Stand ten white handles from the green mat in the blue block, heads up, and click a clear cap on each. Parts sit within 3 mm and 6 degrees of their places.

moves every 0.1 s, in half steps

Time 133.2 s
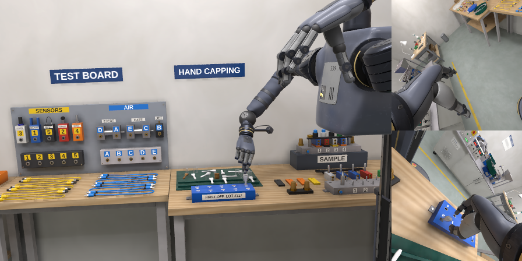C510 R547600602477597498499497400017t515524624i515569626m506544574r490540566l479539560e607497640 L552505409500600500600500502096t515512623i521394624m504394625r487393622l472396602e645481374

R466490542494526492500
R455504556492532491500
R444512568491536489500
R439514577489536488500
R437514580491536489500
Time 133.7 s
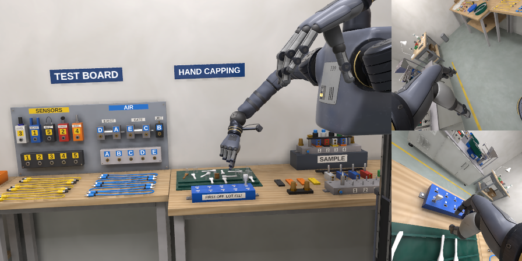C510 R534602619486599495469490405017t515524624i515569626m506544574r490540566l479539560e602502640 L552505409500600500600500502096t515512623i521394624m504394625r487393622l472396602e645481374

R435514582491538489500
R437514580491538489500
R439512574491536489500
R445512567491536489500
R455514559494536489500
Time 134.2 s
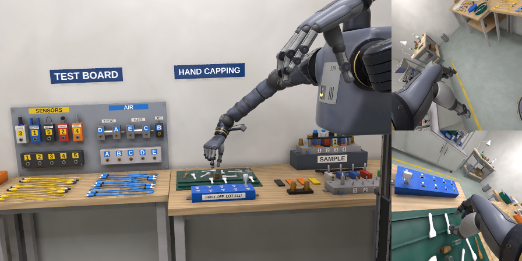C510 R518605638493599489438487422017t515524624i515569626m506544574r490540566l479539560e590512637 L552505409500600500600500502096t515512623i521394624m504394625r487393622l472396602e645481374

R468514544494536489500
R479512527491538489500e492522493
R491512513491538489500e506516500
R498514506492536488500e516510500
R499512502492536491500e519506503
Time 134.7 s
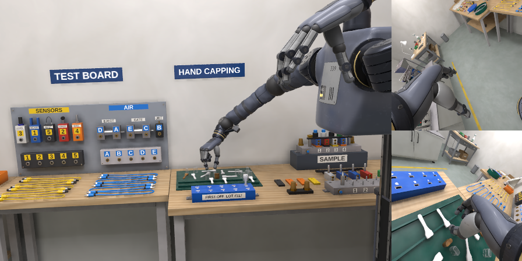C510 R514609643499598482415490448017t515524624i515569626m506544574r490540566l479539560e588518636 L552505409500600500600500502096t515512623i521394624m504394625r487393622l472396602e645481374

R500512503492536491500e519504503
R500512503491536489500e517504502
R499514502491536489500e514506502
R500514500491536489500e514504502
R500512500491536489500e514504502
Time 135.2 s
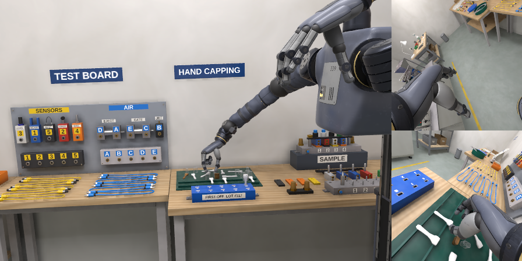C510 R514612643501596473402496480017t515524624i515569626m506544574r490540566l479539560e593520636 L552505409500600500600500502096t515512623i521394624m504394625r487393622l472396602e645481374

R500512500492532491500e513504500
R500514500494526492500e508506499
R500508500497516495500e506504500
Re503502500
hold
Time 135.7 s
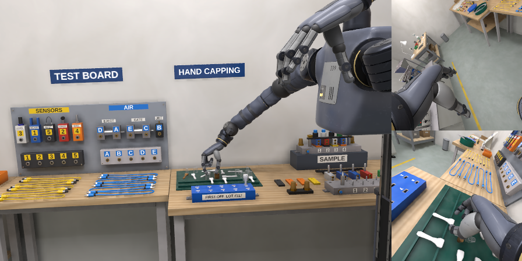C510 R514614643501595469400500496017t515524624i515569626m506544574r490540566l479539560e595521636 L552505409500600500600500502096t515512623i521394624m504394625r487393622l472396602e645480374

hold
R498514499499500502500
R498528499
R498532499
R500526500e499530492
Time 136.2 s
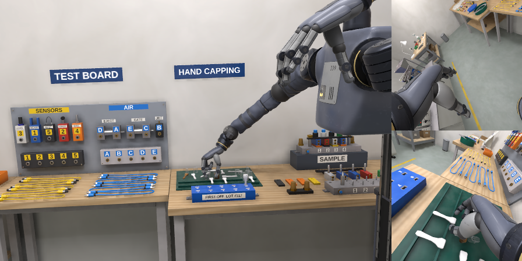C510 R514619643501595469400500496017t515524624i515569626m506544574r490540566l479539560e593525635 L552505409500600500600500502096t515512623i521394624m504394625r487393622l472396602e645480374

R500518500e504526493
R503512500
hold
hold
hold
Rt499503501i500495500
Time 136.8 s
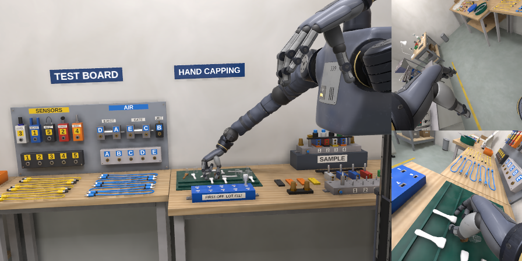C510 R514621643501595469400500496017t516525624i515569626m506544574r490540566l479539560e594528634 L552505409500600500600500502096t515512623i521394624m504394625r487393622l472396602e645481374

Rt499504500i500494500
Ri500494500
Rt499506500i500494500
Ri500494500
Rt499506500i500494500
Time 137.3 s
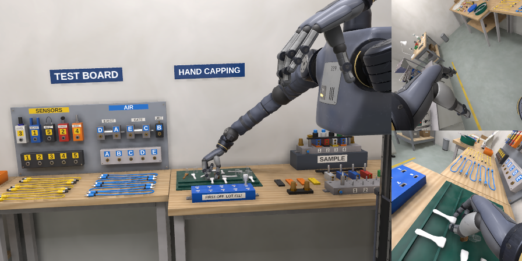C510 R515621643501595469400500496010t516527625i515560626m506544575r490540566l479539560e594528634 L552505408500600500600500502096t515512623i521394624m504394625r487393622l472396602e645481374

Rt499508499i501493500
Rt499509499
Rt500508498i501495498m500500499
Rt500513496i502491496m501500497r500500498l500500498
R498504499t500516495i502488495r500500497
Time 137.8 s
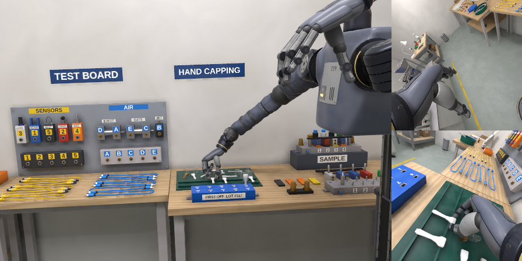C510 R515621643501595469400500496008t516527625i516557626m506544573r490540565l479539559e594528634 L552505409500600500600500502096t515512623i521394624m504394625r487393622l472396602e645481374

R498490499m500500497l501500497
R497476497502500501500m500500497r500500497l501501497e515482507
R499468492514500502500t502515496m500500497r500500497e518460516
R503470484526500501500m500500497r500500497l500500498e518442518
R505476478528500501500m500500497r500500497l500500498
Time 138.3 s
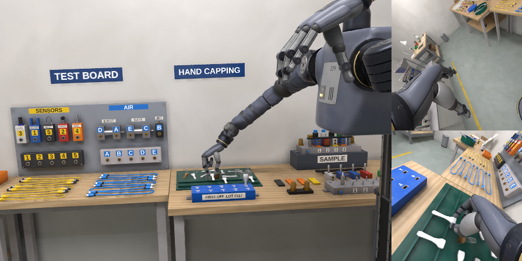C510 R514615641500598481400500496007t515529625i516557626m506544569r490540561l479539555e597520637 L552505409500600500600500502096t515512623i521394624m504394625r487393622l472396602e645481374

R504484477524500500500
R501486480521500500500m500500497r500501497l500501498
R502488483520500501500
R503490484516500500500
R503490484513500500500m500500497r499501498l500501498
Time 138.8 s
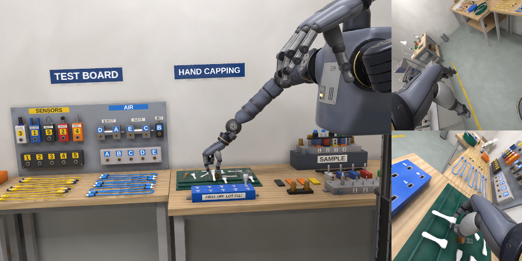C510 R515612637500600498400500496007t515529625i516557626m506544565r490541558l479540553e598510639 L552505409500600500600500502096t515512623i521394624m504394625r487393622l472396602e645481374

R506492484511500499500
R505492485513500500500
R502494486513500500500t503515496m500501499r500502499l500501499
R500494484511500502500
R504490477518500500500
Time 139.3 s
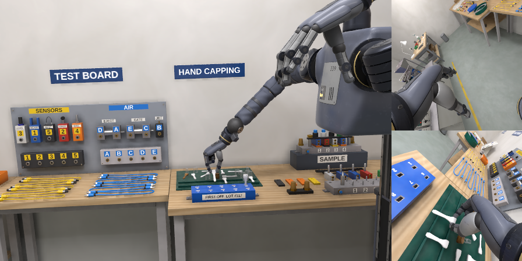C510 R516610633500600510400500496007t516529625i516557626m507545563r490543556l478542551e599508639 L552505409500600500600500502096t515512623i521394624m504394625r487393622l472396602e645481374

R507484467526500501500
R507480458533500502500
R508478451537500503500
R507478446540500503500
R507478443540500503500
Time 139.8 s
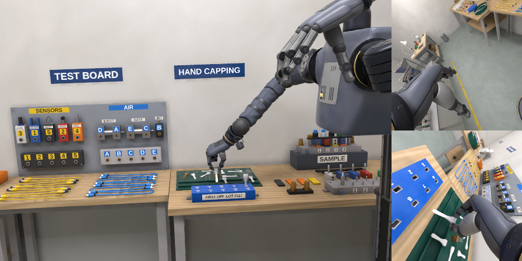C510 R518604622498591540400499496007t516529625i516557626m507545563r490543556l478542550e598510639 L552505409500600500600500502096t515512623i521394624m504394625r487393622l472396602e645481374

R510478443538500501500
R511478444540500500500
R512482447541500501500
R510488448541500501500
R509494450541500501500
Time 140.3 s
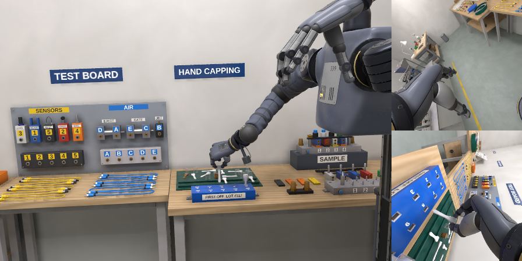C510 R521599608496571570400500495007t516529625i516557626m507545563r490543556l478542550e593527634 L552505409500600500600500502096t515512623i521394624m504394625r487393622l472396602e645481374

R508498454541500501500
R508498457540502500500
R507498464540502500500
R508500470538500501500
R505502475537500503500
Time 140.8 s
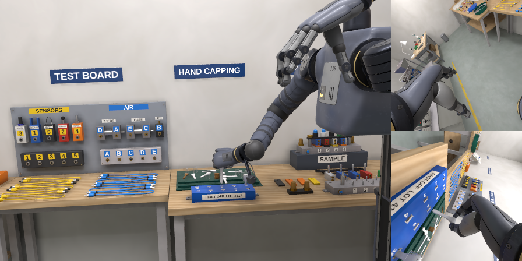C510 R523597599496542591400500496007t516529625i516557626m507545563r490543556l478542550e586546623 L552505409500600500600500502096t515512623i521394624m504394625r487393622l472396602e645481374

R503506481530500502500
R502512491516500500500
R501516498506500500500
hold
hold
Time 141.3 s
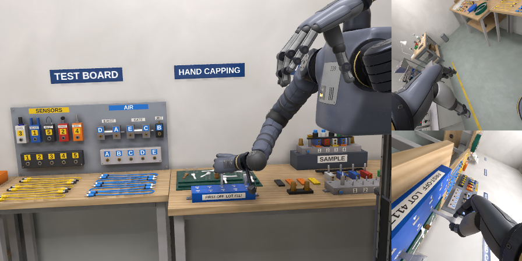C510 R523599597496532595400500496007t516529625i516557626m507545563r490543556l478542550e584552618 L552505409500600500600500502096t515512623i521394624m504394625r487393622l472396602e645481374

hold
R499500502500500497500
R494504500502500491500
R493506499503502490500
R496508499e490502494
R498512499e493500496
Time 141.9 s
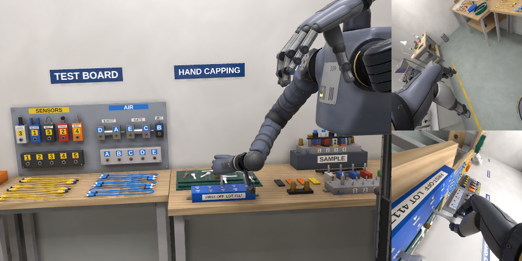C510 R522600597498530595400505497007t516529625i516557626m507545563r490543556l478542550e583553617 L552505409500600500600500502096t515512623i521394624m504394625r487393622l472396602e645481374

R500512500
R500512500
R502512501
R500512500
R500512500
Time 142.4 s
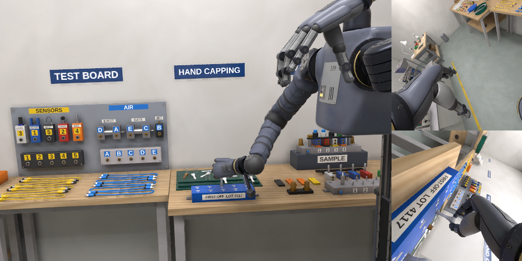C510 R522603597498530595400505497007t516529625i516557626m507545563r490543556l478542550e583553616 L552505409500600500600500502096t515512623i521394624m504394625r487393622l472396602e645481374

R500512500
R500512500
R501510498
R501510498
R500512500
